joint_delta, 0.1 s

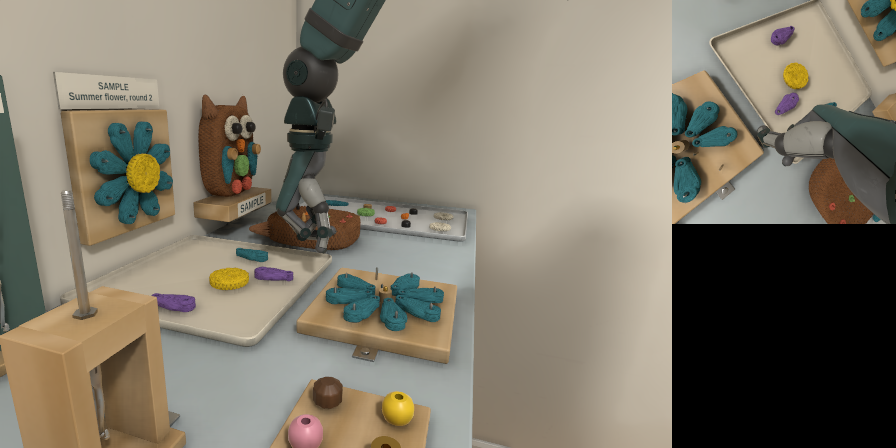R joints -12 54 93 33 -22, 530 104 57, -50 -34 -80, 66 45 -61, 0, tips 56 54 112, 21 42 63, 5 40 110. Torso joints 717. Base. Camera 154 565 259, 60 -75 -29, -78 -63 3

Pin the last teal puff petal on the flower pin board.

R479527438530246501i500499501m500500500
